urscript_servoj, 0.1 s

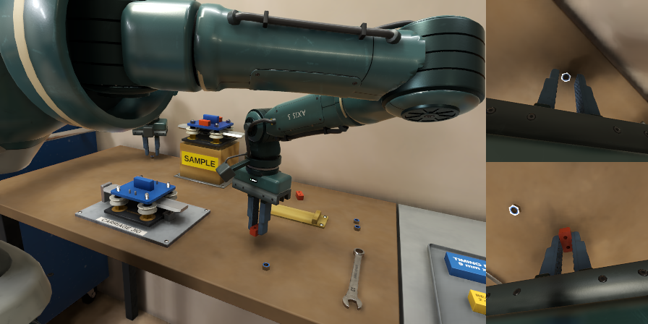R joints 90 72 -117 127 -107 69 -104, 328 -293 40, 1 -1 -100, 30 95 0, 15. L joints 81 21 -104 47 -95 66 -121, 644 240 25, 17 10 -98, 50 -87 0, 24. Torso joints 415. Base. Camera -208 -482 365, 87 38 -32, 41 -91 6
servoj([1.5709, 1.2523, -2.0344, 2.2136, -1.8709, 1.2063, -1.8165]) # right
rq_move(220) # right
servoj([1.4157, 0.3727, -1.8086, 0.8139, -1.6524, 1.1498, -2.1118]) # left
rq_move(198) # left
set_torso([0.415])
set_base([0.000, 0.000, 0.0000])

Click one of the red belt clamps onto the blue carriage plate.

servoj([1.6512, 1.2250, -2.0204, 2.2735, -1.7972, 1.2740, -1.6828]) # right
rq_move(255) # right
servoj([1.4153, 0.3721, -1.8084, 0.8124, -1.6521, 1.1497, -2.1126]) # left
